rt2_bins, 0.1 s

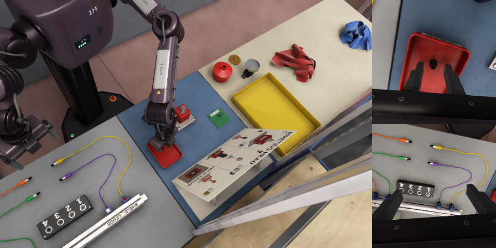R 328 -394 300, 0 0 -100, 0 100 0, 110. L 542 -66 38, 0 0 -100, 5 100 0, 35. Base. Camera 745 -398 1061, -16 41 -90, 79 60 13

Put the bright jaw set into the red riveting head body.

0 128 128 128 128 128 128 0 130 135 139 128 128 128 175 128 128 128
